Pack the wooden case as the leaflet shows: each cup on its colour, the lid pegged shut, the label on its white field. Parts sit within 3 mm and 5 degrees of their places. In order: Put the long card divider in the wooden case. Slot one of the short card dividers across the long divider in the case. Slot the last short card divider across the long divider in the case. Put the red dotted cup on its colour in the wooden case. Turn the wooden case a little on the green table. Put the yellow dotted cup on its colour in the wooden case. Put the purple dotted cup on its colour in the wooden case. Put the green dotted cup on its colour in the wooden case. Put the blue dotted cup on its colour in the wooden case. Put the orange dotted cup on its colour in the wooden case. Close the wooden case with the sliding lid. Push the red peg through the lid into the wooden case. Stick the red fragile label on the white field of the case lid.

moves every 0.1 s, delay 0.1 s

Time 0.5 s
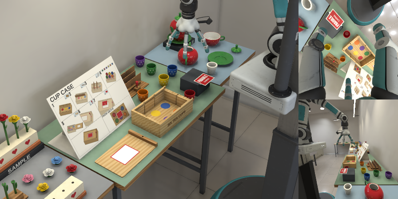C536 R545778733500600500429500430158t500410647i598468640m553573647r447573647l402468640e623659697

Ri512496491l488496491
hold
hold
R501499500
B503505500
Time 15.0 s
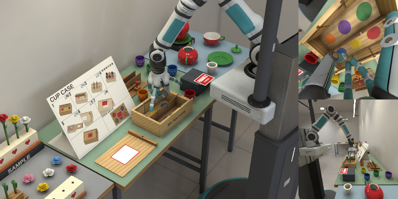C536 R513833716505599510421498561011t500487647i612463629m508511647r492511646l388463629e567686697

R476500554498499502500
R475501554498498502500
R475501553498498502500
R476501553498499502500
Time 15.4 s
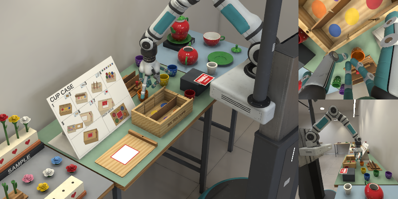C536 R502833738503600506420499560011t500487647i612463629m508511647r492511646l388463629e562694709

R476502553498499502500
R476504553498499501500
R476505551498499501500
R482506540499499502500
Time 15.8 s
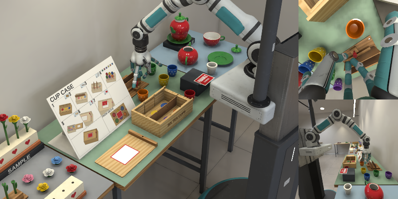C536 R491834761502600502419500559011t500487647i612463629m508511647r492511646l388463629e558706721

R489506526500499502500
R495504512
hold
hold
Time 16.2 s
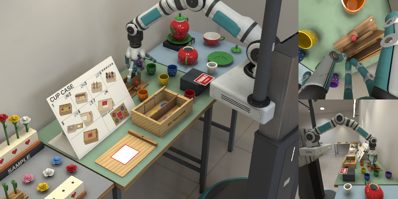C536 R485837773500600500418500558011t500487647i612463629m508511647r492511646l388463629e555716728

hold
R502506501
R502513501499500500500
R503515500
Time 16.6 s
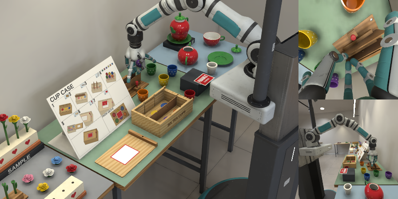C536 R485838773500600501418499558011t500487647i612463629m508511647r492511646l388463629e555716728

R502512500
R502508500
R501505500t500502500m498498500r501499500
R501501500t500505500m497495500r503496500
